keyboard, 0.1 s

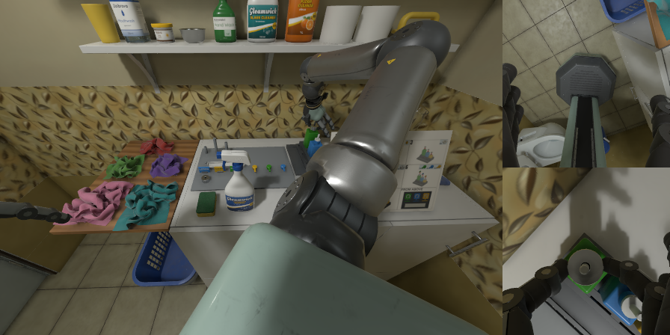R 308 404 739, 35 87 36, 74 -1 -67, 29, tips 0 -25 144, 23 80 144, 0 22 146, -23 83 143. L -391 278 101, 0 100 0, 49 0 87, 126, tips 0 76 145, 23 -74 147, 0 -74 147, -23 -74 147. Base. Head -61 42. Camera 1409, 0 68 74, 100 0 0

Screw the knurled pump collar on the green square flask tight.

R> r1 s1 x15 ring 0 -2 0
